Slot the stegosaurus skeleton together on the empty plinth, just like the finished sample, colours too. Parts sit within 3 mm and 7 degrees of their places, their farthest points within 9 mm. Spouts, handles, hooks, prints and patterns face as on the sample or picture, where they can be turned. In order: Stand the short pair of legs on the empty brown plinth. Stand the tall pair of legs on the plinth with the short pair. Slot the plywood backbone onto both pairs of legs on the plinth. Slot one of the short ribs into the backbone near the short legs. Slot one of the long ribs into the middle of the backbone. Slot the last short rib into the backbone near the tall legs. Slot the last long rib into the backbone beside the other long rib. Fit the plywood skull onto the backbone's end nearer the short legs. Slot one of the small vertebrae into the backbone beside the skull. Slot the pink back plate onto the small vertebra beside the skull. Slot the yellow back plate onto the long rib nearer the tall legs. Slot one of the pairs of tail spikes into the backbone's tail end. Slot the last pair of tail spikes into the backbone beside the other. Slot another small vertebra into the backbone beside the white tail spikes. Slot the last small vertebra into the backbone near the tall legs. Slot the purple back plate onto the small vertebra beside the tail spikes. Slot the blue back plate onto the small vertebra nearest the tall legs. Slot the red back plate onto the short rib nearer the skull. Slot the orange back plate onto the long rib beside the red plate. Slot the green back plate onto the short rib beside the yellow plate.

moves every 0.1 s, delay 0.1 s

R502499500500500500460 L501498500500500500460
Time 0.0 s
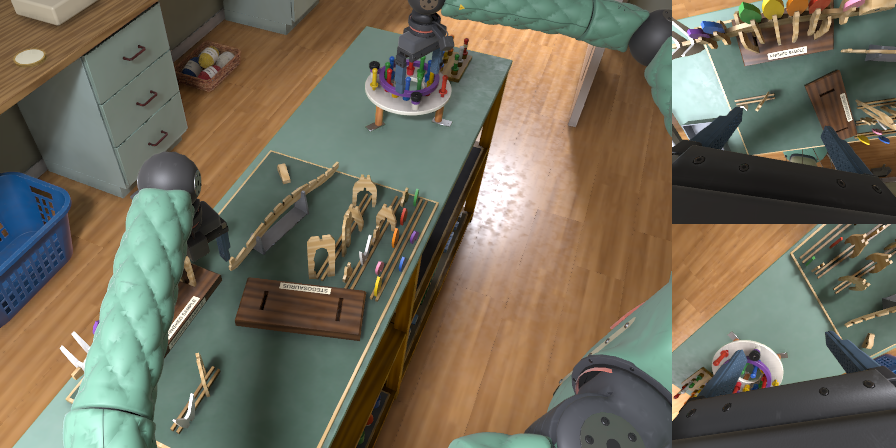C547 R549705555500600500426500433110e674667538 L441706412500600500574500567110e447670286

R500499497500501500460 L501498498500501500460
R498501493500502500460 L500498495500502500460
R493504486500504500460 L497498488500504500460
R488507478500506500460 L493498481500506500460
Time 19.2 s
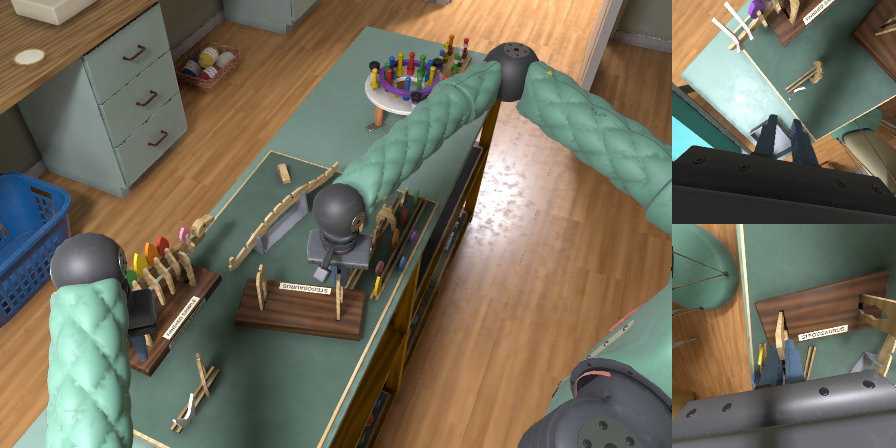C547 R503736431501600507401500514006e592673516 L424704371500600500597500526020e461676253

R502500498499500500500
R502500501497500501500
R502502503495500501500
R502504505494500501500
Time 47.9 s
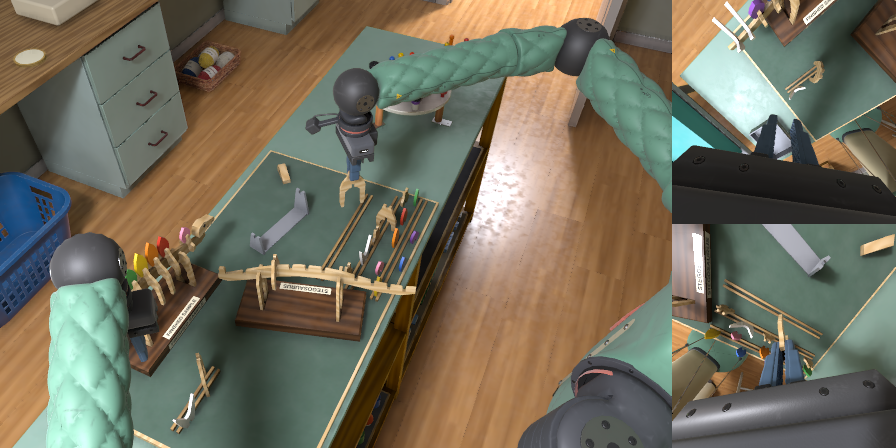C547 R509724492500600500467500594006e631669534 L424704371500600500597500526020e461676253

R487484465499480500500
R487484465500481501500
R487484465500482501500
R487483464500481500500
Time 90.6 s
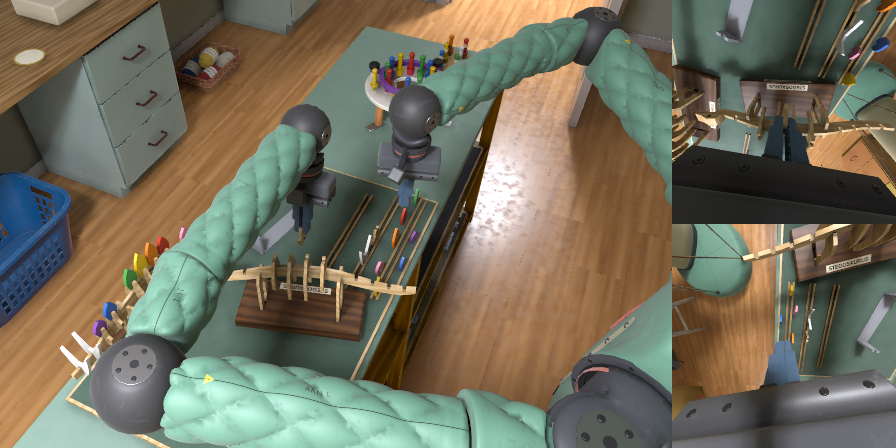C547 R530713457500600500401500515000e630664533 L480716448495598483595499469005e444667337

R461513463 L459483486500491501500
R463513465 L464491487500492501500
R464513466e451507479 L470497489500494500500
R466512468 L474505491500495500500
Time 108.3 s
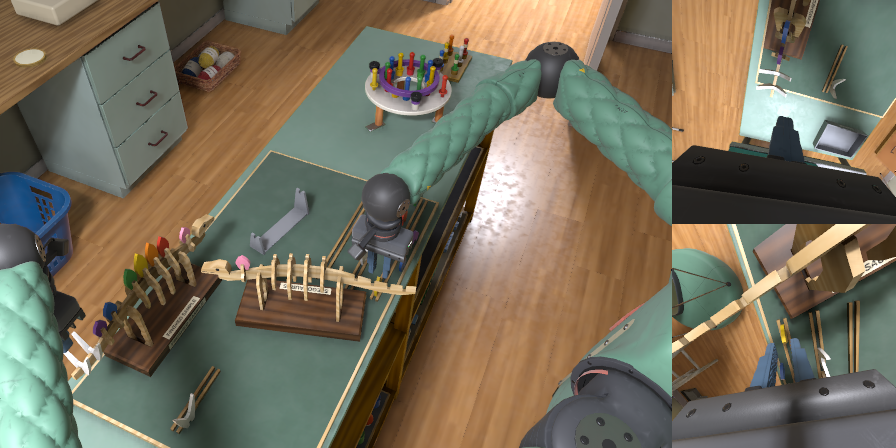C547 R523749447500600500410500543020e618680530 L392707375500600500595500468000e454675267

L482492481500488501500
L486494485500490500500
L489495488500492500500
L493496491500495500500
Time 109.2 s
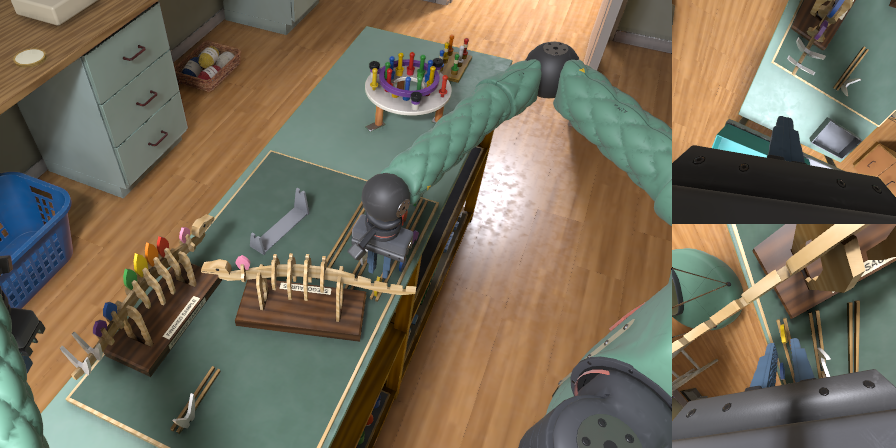C547 R523749447500600500410500543020e618680530 L384705367500600500599500485000e455675265

R501503499
R501508499
R501513500
R501515500
R502512500
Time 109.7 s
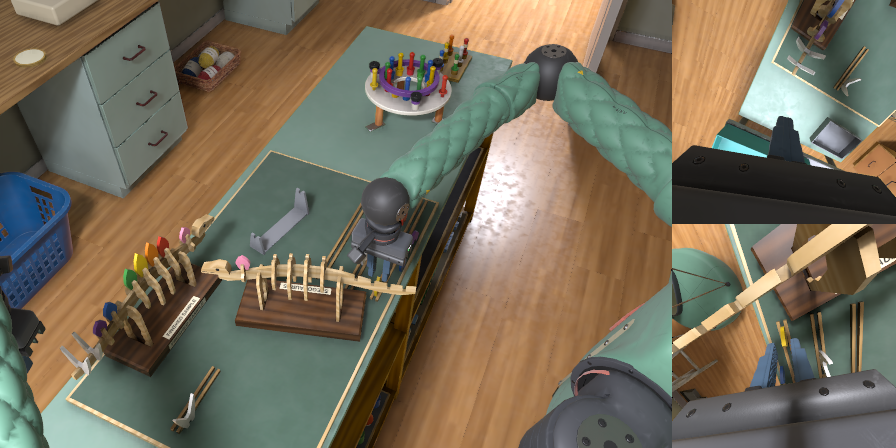C547 R523753447500600500410500543020e617684530 L384705367500600500599500485000e455675265

R501508500
R501503500
hold
hold
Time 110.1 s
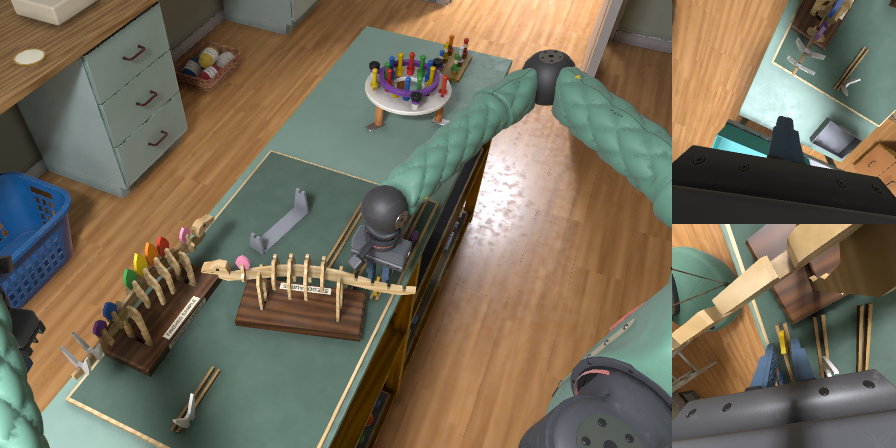C547 R523756447500600500410500543020e617685530 L384705367500600500599500485000e455675265

R501498500500500500480
hold
hold
hold
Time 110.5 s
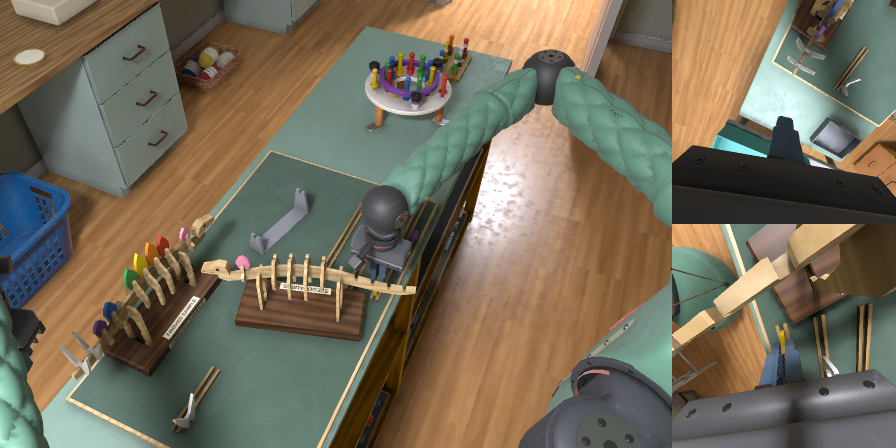C547 R523756447500600500410500543005e617685530 L384705367500600500599500485000e455675265

R502496500
R502491500
R501482500
R500472499500501501500
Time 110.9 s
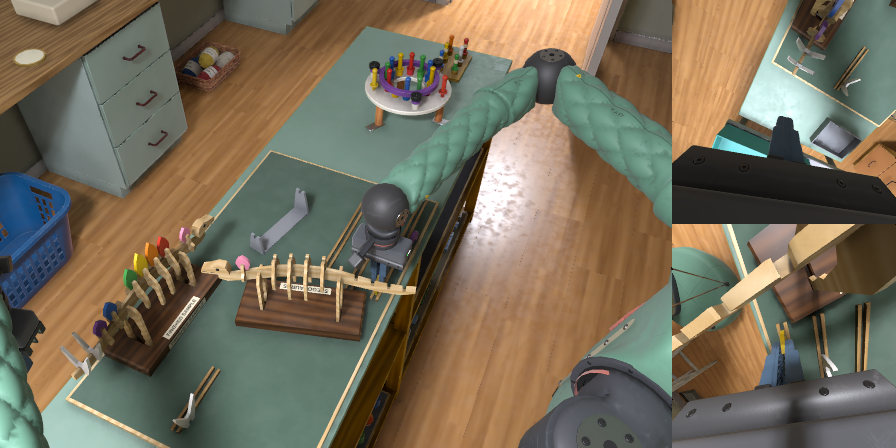C547 R523754447500600500410500543005e618684530 L384705367500600500599500485000e455675265

R499466498500503501500
R497464498500504500500
R495464498500506500500
R493464497500508500500e490480495
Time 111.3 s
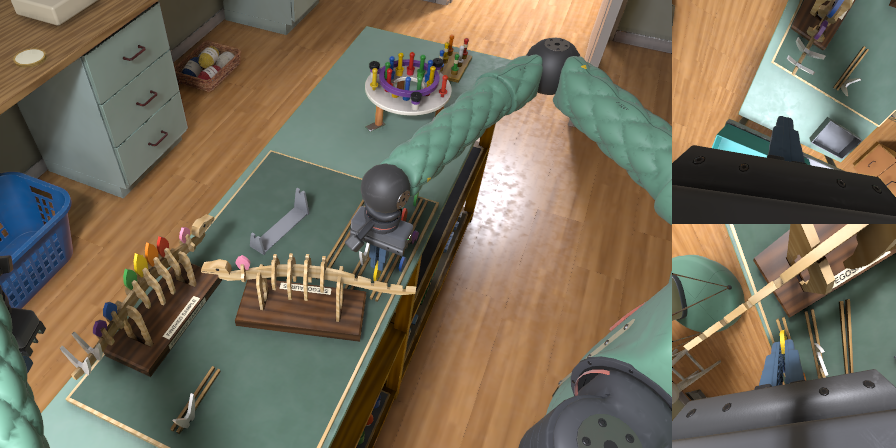C547 R522739446499600500412500548005e617676529 L384705367500600500599500485000e455675265

R491466497500511500500
R489467496500512500500
R487470495500514500500
R486472494500515500500
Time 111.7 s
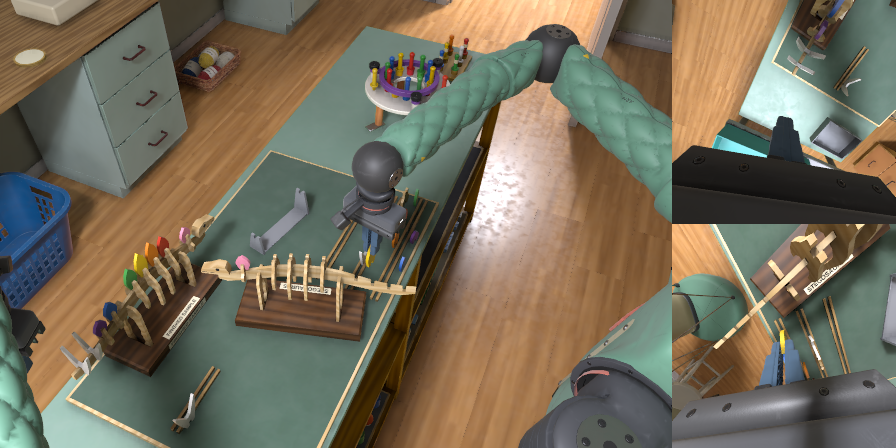C547 R518727445500600500420500560005e614669528 L384705367500600500599500485000e455675265

R484474494500517500500
R483475493500518500500
R482477493500519500500
R481478493500520501500
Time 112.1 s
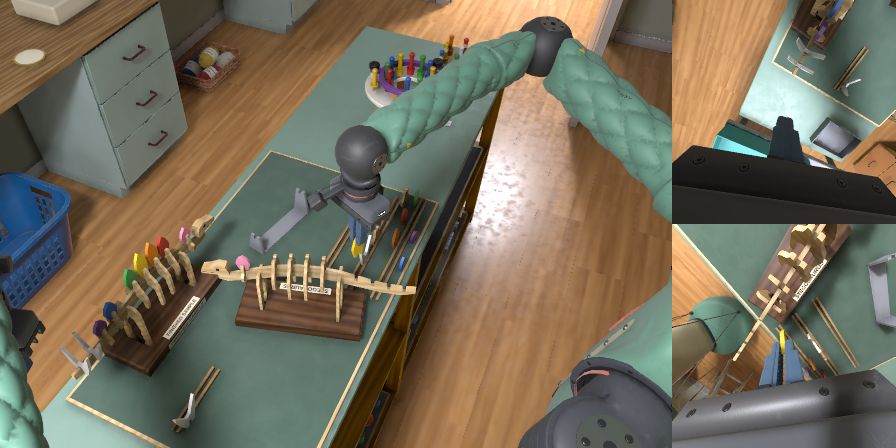C547 R510717442500600500438500578005e608663524 L384705367500600500599500485000e455675265

R482480493500520501500
R482480494500520501500
R482480493500520500500
R481480493500520500500
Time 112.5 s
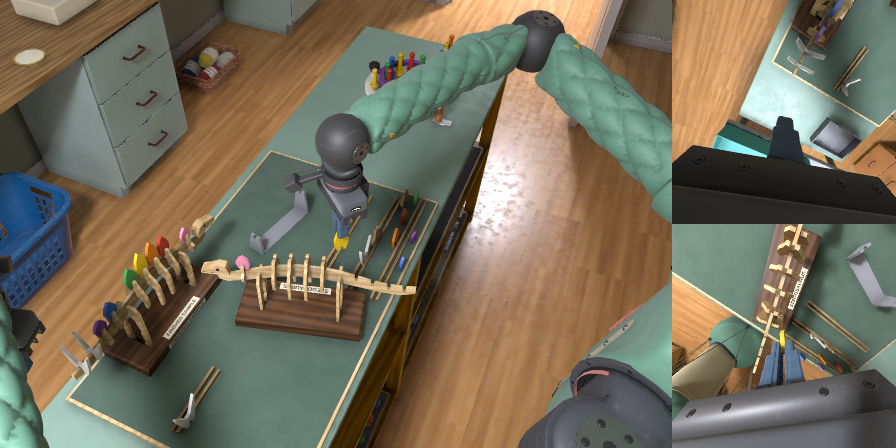C547 R502709440500600500462500593005e602658520 L384705367500600500599500485000e455675265

R481481493500520500500e479487484
R482481494501519501500
R484484494500518501500
R485490494500517501500
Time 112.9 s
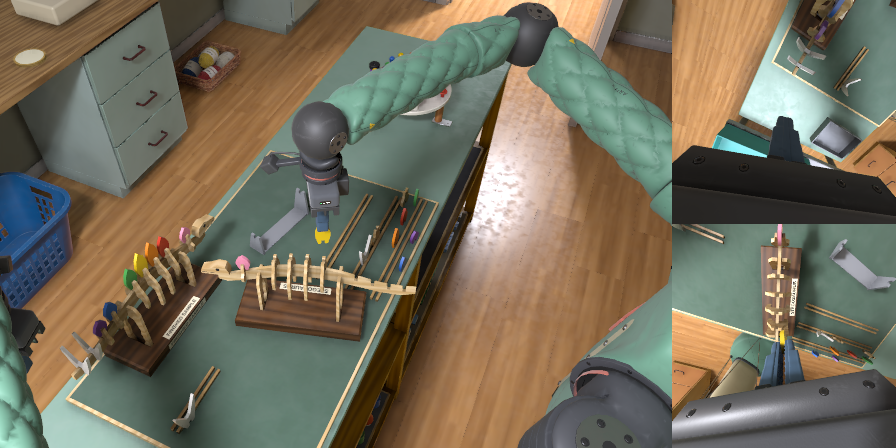C547 R494702437500600501490499600005e595651514 L384705367500600500599500485000e455675265

R487497495500514500500
R489505496500512500500
R492513497500509501500
R496518498500506501500
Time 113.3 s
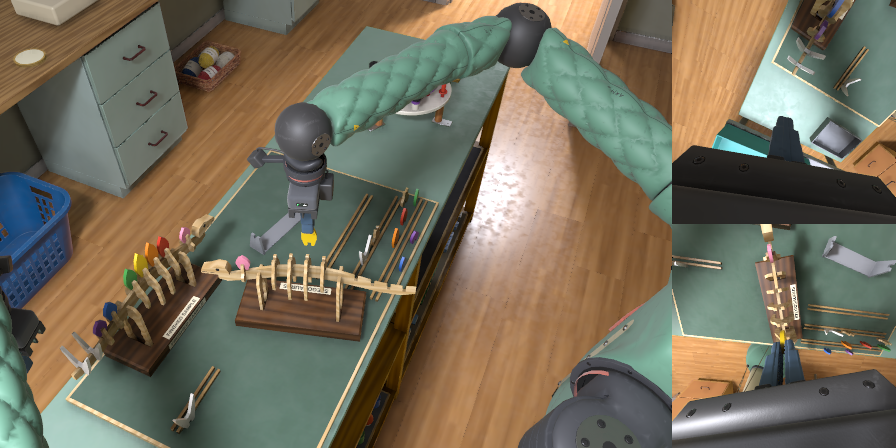C547 R487703435500600500511500599005e590650510 L384705367500600500599500485000e455675265

R499517499
R501513500
R502507500
hold
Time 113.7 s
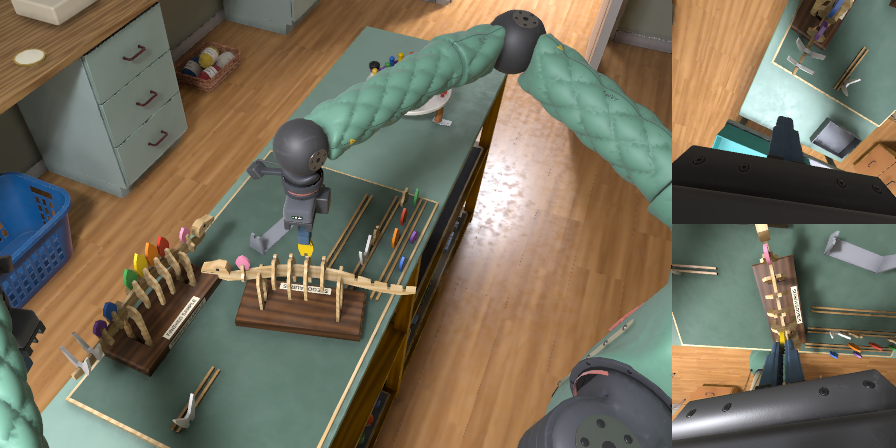C547 R487709434499600500514500599005e589653510 L384705367500600500599500485000e455675265

hold
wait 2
R501500500
R501501500
R502503500
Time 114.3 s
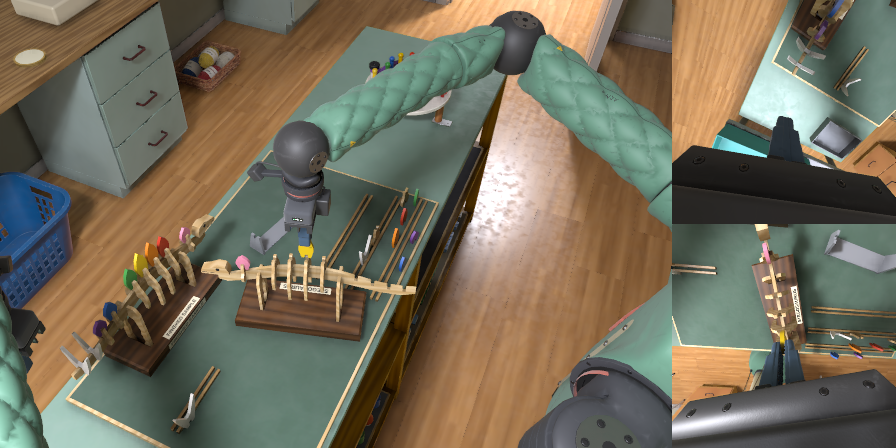C547 R487710434499600500513500599005e589653510 L384705367500600500599500485000e455675265

R502504500
R502506500
R501506500
R501505500500501500500
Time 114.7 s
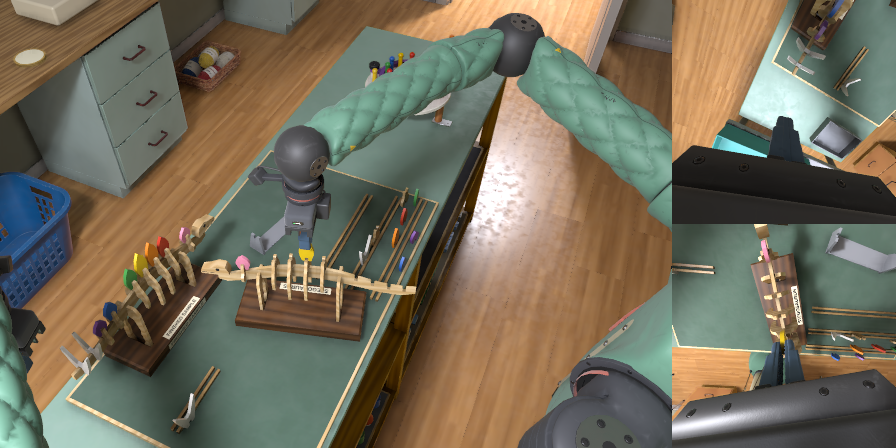C547 R487713434499600500513500599005e589654511 L384705367500600500599500485000e455675265

R502506500
R502507500
R502507500
R501506500
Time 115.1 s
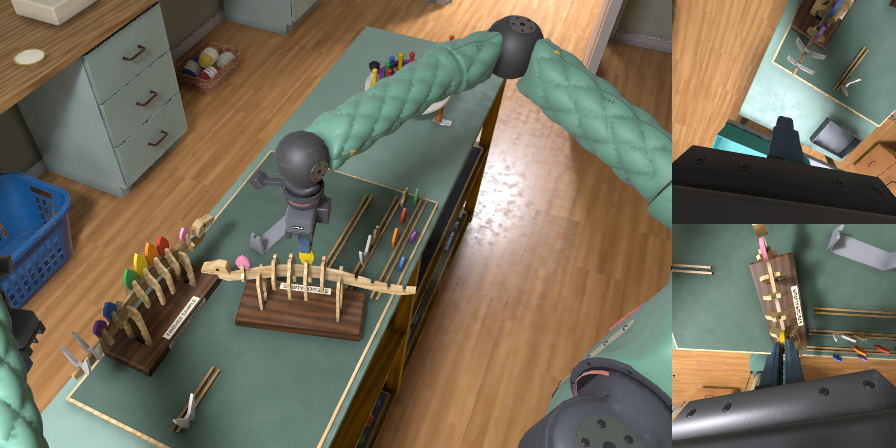C547 R487715434499600500514500599005e588656511 L384705367500600500599500485000e455675265

R502505500
hold
hold
R501504500500501499500 L501498500
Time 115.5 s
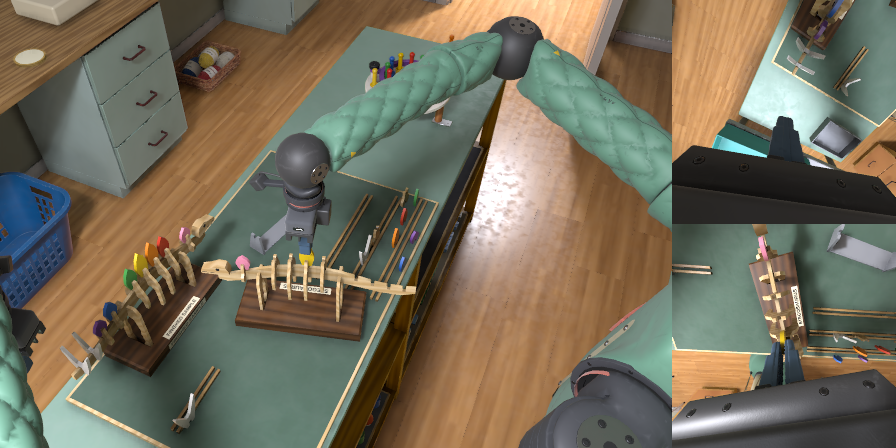C547 R487716434499600501514500599005e588656511 L384705367500600500599500485000e455675265

hold
hold
R502502500
R502500500
R503500500
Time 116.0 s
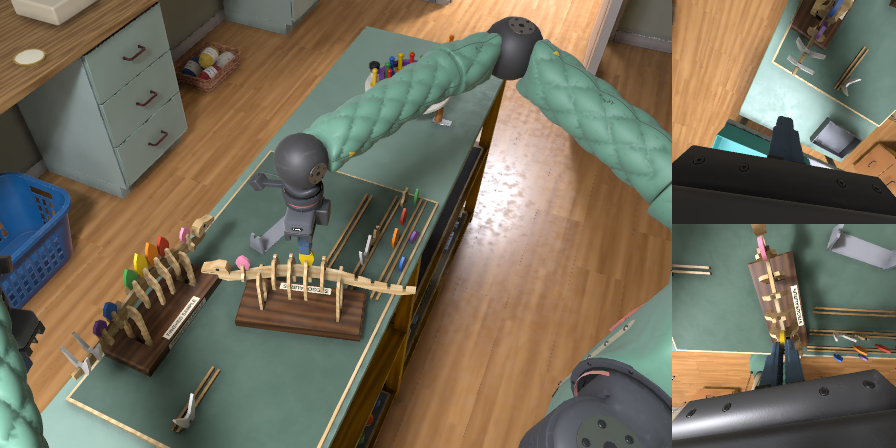C547 R487715434500600500515500599005e588656511 L384705367500600500599500485000e455675265

R503500500500500500515
hold
hold
hold
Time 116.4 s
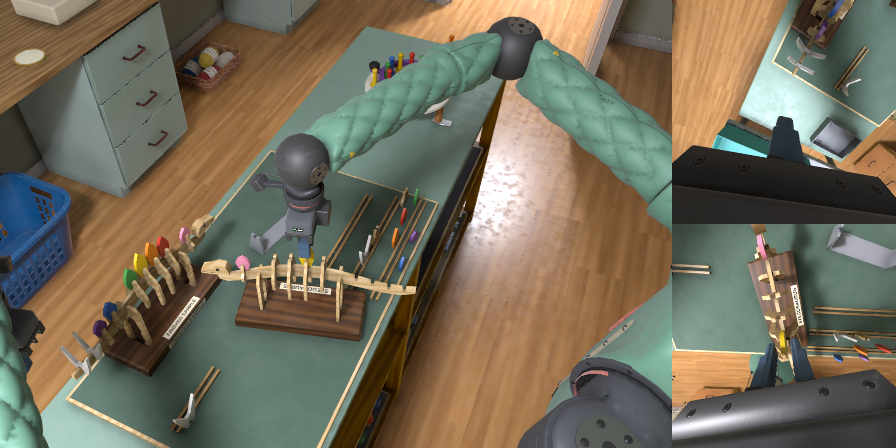C547 R487716434500600500515500599020e588656511 L384705367500600500599500485000e455675265

R502497500 L502498500500500501520
R501493500 L505501500
R501488500 L510506501500501500500
R501483501500498500500 L517513502500503500500
R501480503500494500500 L524519503500504500500
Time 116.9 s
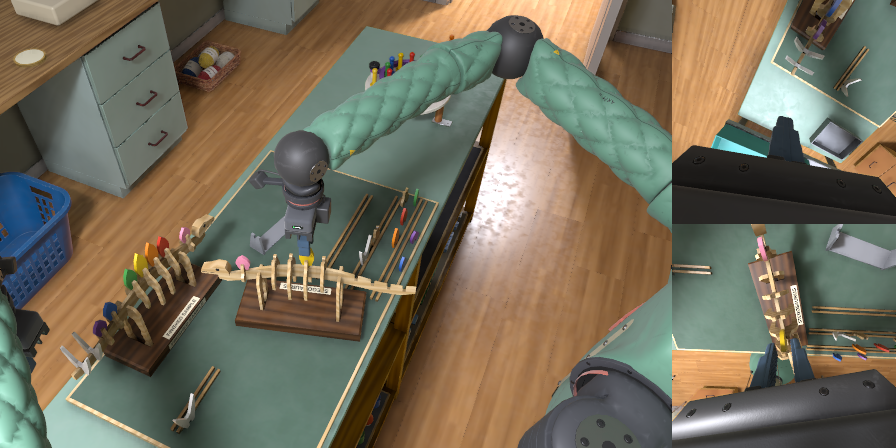C547 R487714435500600500515500599020e588655511 L385706367500600500599500485000e455675264

R501483505500489500500 L532526504500505500500
R501490507500486500500 L538531505500506500500
R500495509500483500500 L541535505500506500500
R500497509500482500480 L541534506500506500500
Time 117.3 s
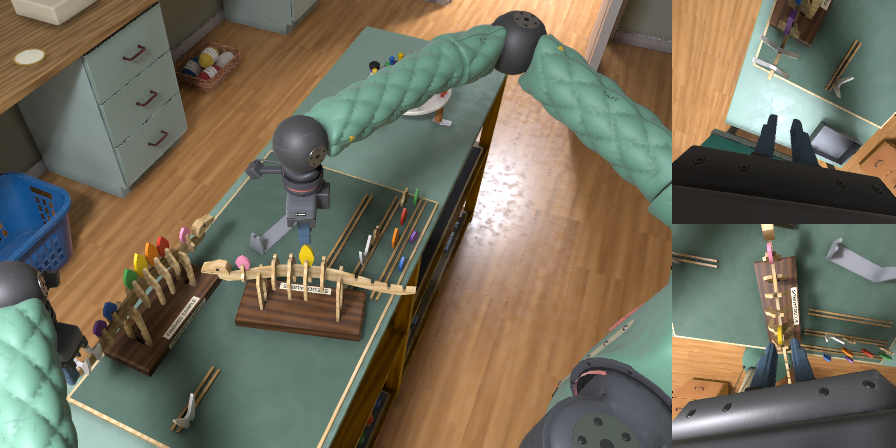C547 R487708436500600500502500600020e590653511 L397717369499600500598501478020e458678258

R499497509500481500500 L541535506500507499500
R499497509500481500500 L541536506500507499500
R499497509500481500500e496507499 L539534505500506500500e502503497
R500497509500481500500e497505499 L539533504500506500500
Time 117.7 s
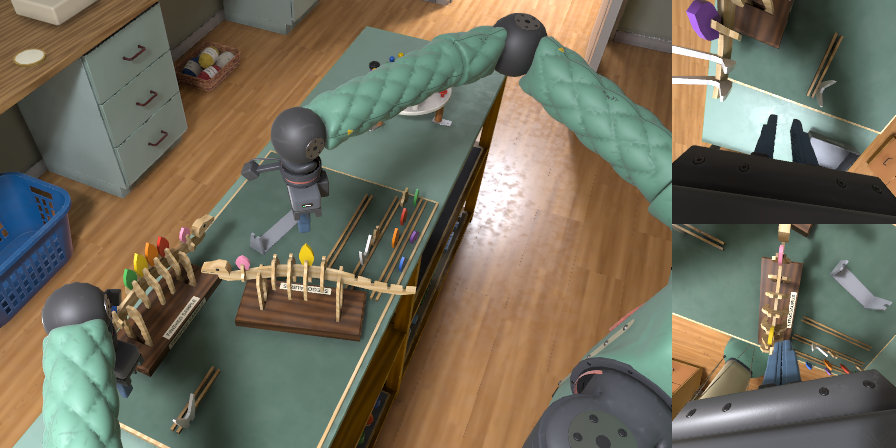C547 R486707441500600500472500596000e591655512 L415734372500600500595500468020e461681253

R500497509500481500500e498506500 L535528504500506500500
R500497509500481500500e498506500 L530524504500505499500
R500497509500481500500 L525519504
R500498509500481500500 L519515503500503500500
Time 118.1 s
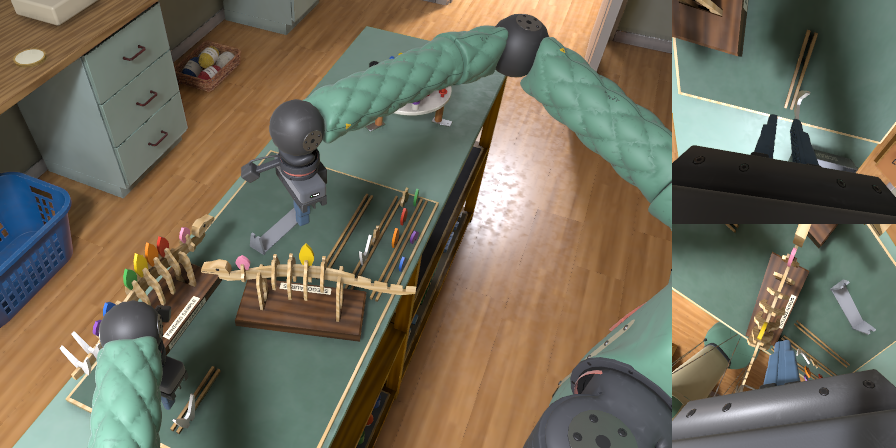C547 R485706445500600500447500585000e592656513 L429746374500600500592500461020e462683252

R500498509500481500500 L513509501
R499497510500481500500 L508505501
R499497510500481501500 L505501500
R500497509500481501500
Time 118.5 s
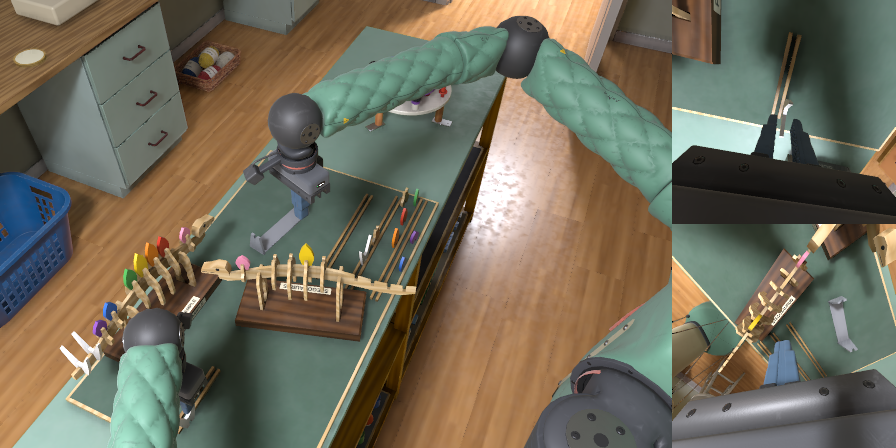C547 R484706449500600500426500567000e593658514 L433751374500600500591500459020e462683252

R500497509500481500500
R500496509501481500500
R500497509501481500500
R500497508500482500500
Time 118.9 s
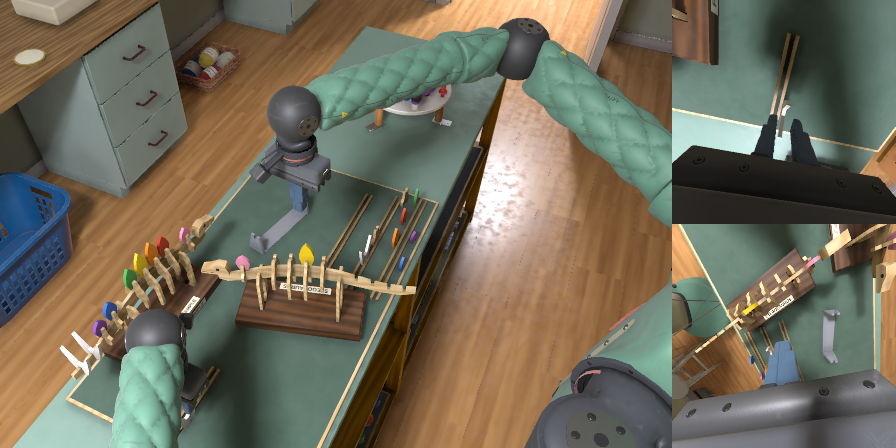C547 R484705453500600501410499544000e594659515 L433751374500600500591500459020e462683251

R500498508500484500500
R500498507500486500500
R500498506500488500500
R501498504500491500500
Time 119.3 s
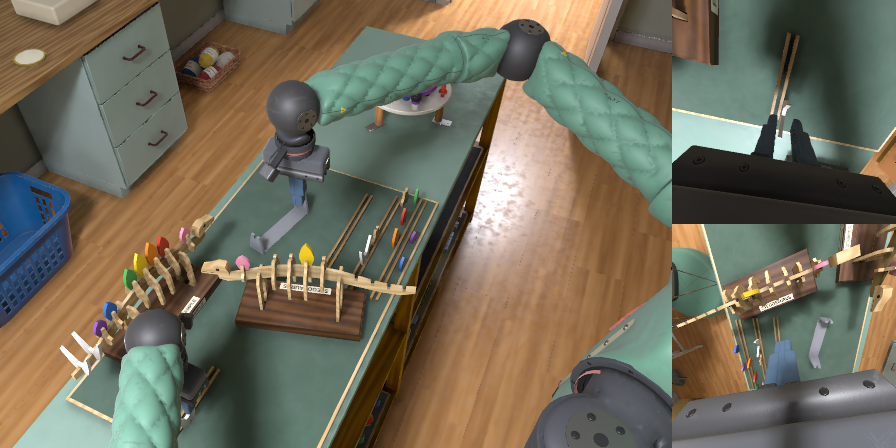C547 R483705455500600501403500525000e594660516 L433751374500600500591500459020e462683251

R501498503500495500500
R501498502500497500500
R502498501500498500500
R502498500
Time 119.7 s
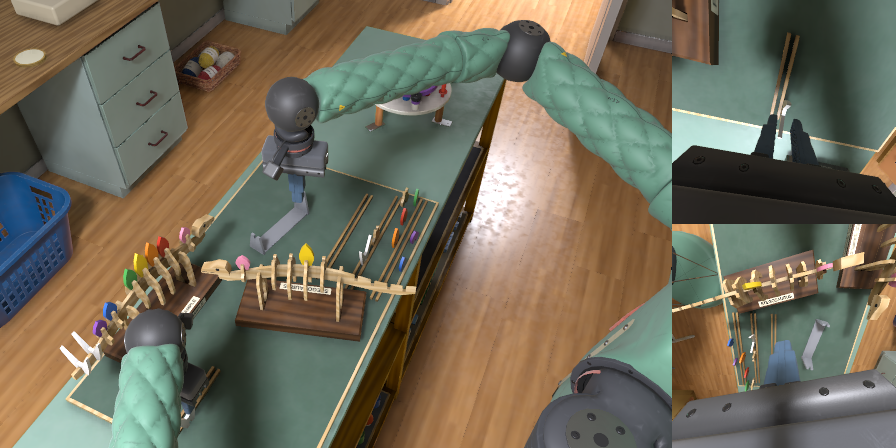C547 R483705457500600500401500516000e594661516 L433751374500600500591500459020e462683251

hold
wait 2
L501501500500501500500
L501506500
L502512500
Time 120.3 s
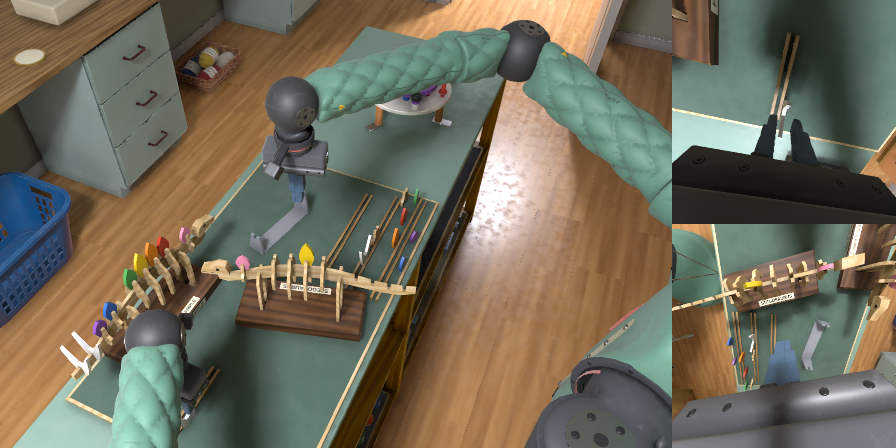C547 R483705457500600500401500515000e594661516 L433751374500600500591500458020e462683252

L502516500501501500500
L501517500
L501514499
L501509499500500500500
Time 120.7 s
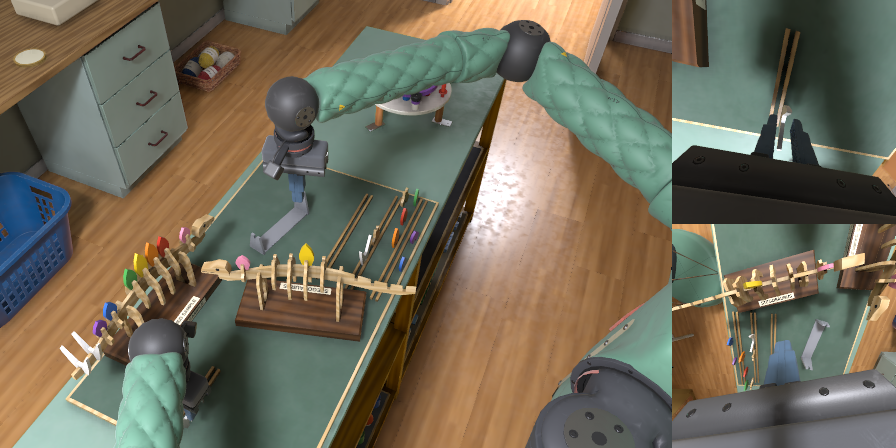C547 R483705457500600500401500515000e594661516 L433758374500600500590500457020e462684252

L501505500
L501501500
hold
L501498500500500500480
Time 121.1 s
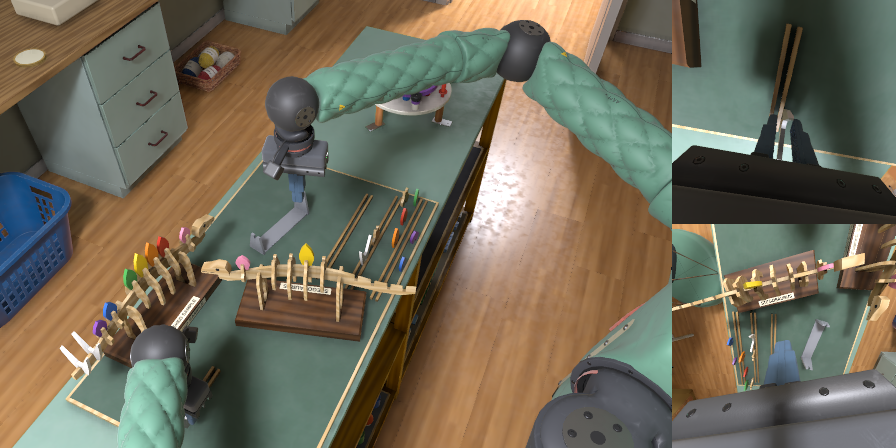C547 R483705457500600500401500515000e594661516 L433761374500600500590500457020e462685252

hold
hold
hold
hold
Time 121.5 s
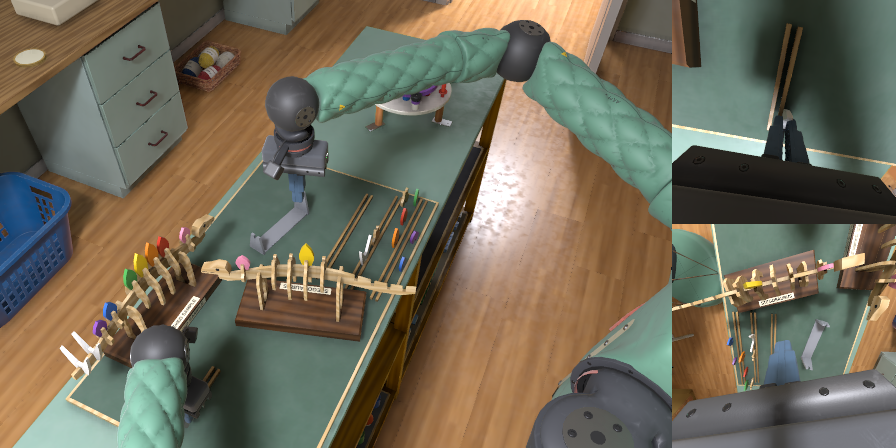C547 R483705457500600500401500515000e594661516 L433761374500600500590500457006e462685252

L502493500
L503487500
L507480503
L515477507500499500500
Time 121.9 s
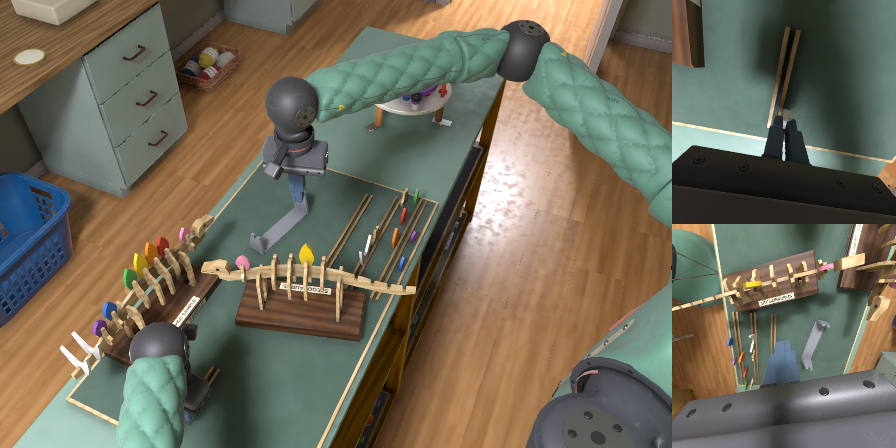C547 R483705457500600500401500515000e594661516 L434758374500600500590500457006e462685252

L528477514500498500500
R501499499 L538481519500497500500
R498502497 L546482524500496500500e487497522
R494506493 L549482525500496500500e486496526
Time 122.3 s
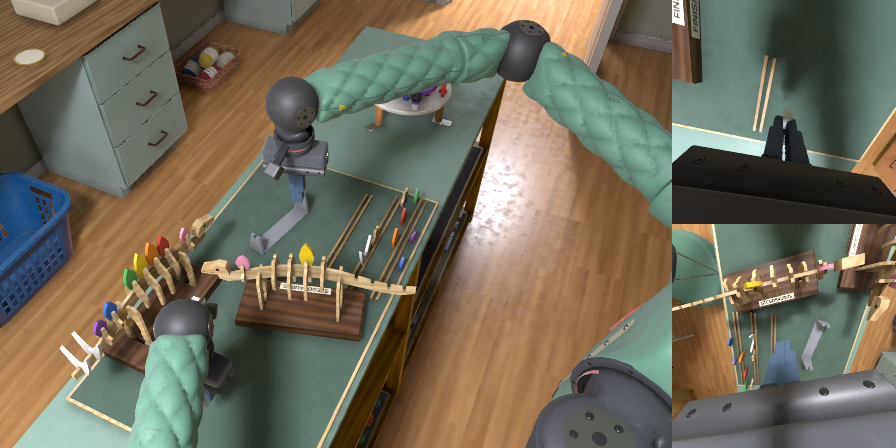C547 R482705456500600500401500515000e594661516 L448749382500600501592500461006e459683256

R487513486 L549483525500496500500e485496529
R480520480 L548484524500496499500
R473526474 L550483526500496499500
R471529472 L548483525500496500500
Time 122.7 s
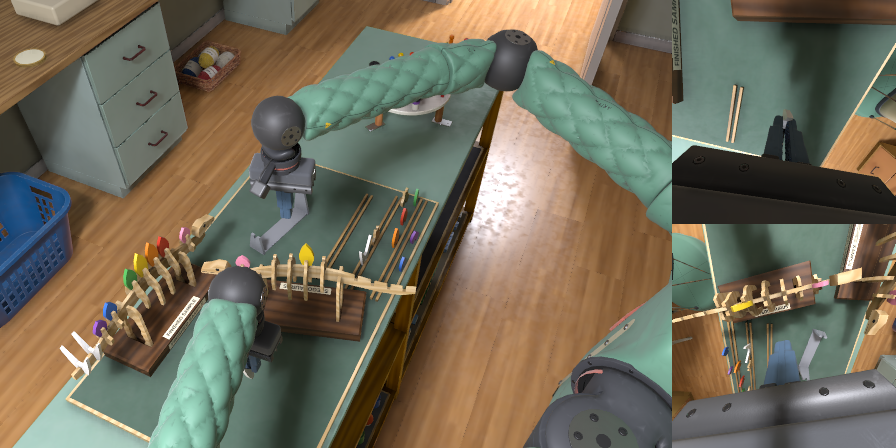C547 R476712450500600500401500515000e588663512 L465743391500600500594500466006e455682264

R472530472 L550483526500496500500
R477527478 L549483526500496500500e485493544
R485524484 L550483525500496500500
R492520491 L549483525500496499500
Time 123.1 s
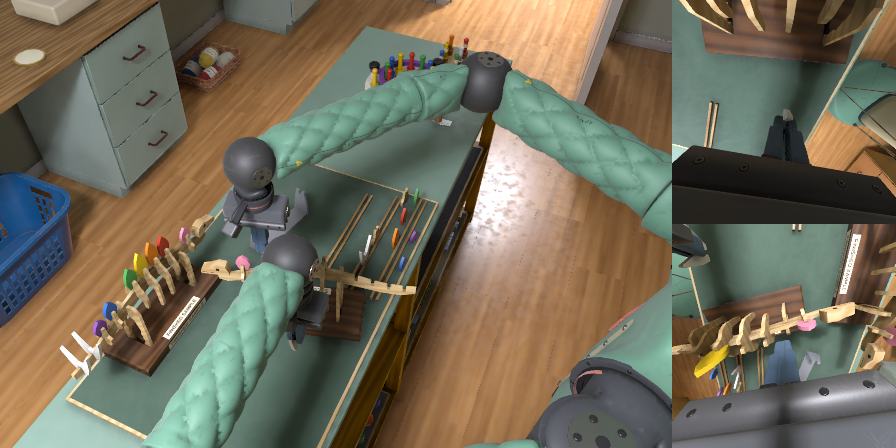C547 R464724440501600500401501515000e576670503 L485737402499600500596501472006e449680280

R496515495 L551483526500496499500
R499509498 L549483525500496500500e491492555
R501504499 L549483525500496500500e493490557
R502500500 L548483525500496500500e495491557
